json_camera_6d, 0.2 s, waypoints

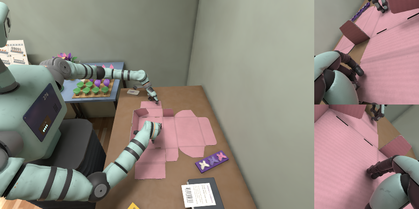R -5 172 861, 4 71 70, 32 -67 67, 81, tips 13 -11 102, 18 89 104, 3 89 105. L -25 -11 1072, 11 82 56, -70 -33 63, 31, tips 10 -9 91, 13 -69 91, 5 -37 62. Base. Camera 725, -1 -73 -68
{"right": {"position": [-0.005, 0.172, 0.861], "rotation": [-0.946, -0.198, 0.259, 0.323, -0.673, 0.665], "gripper": 0.081, "thumb": [0.013, -0.011, 0.102], "index": [0.018, 0.089, 0.104], "middle": [0.003, 0.089, 0.105]}, "left": {"position": [-0.025, -0.011, 1.072], "rotation": [-0.700, 0.469, -0.538, -0.705, -0.333, 0.627], "gripper": 0.031, "thumb": [0.010, -0.009, 0.091], "index": [0.013, -0.069, 0.091], "middle": [0.005, -0.037, 0.062]}, "base": [0.000, 0.000, 0.000]}

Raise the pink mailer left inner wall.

{"right": {"position": [-0.005, 0.187, 0.871], "rotation": [-0.944, -0.207, 0.255, 0.327, -0.669, 0.668], "gripper": 0.072, "thumb": [0.017, -0.004, 0.103], "index": [0.018, 0.089, 0.104], "middle": [0.004, 0.080, 0.108]}, "left": {"position": [-0.023, -0.009, 1.069], "rotation": [-0.698, 0.409, -0.588, -0.707, -0.263, 0.656], "gripper": 0.029, "thumb": [0.018, -0.011, 0.091], "index": [0.013, -0.068, 0.092], "middle": [0.005, -0.037, 0.063]}, "base": [0.000, 0.000, 0.000]}
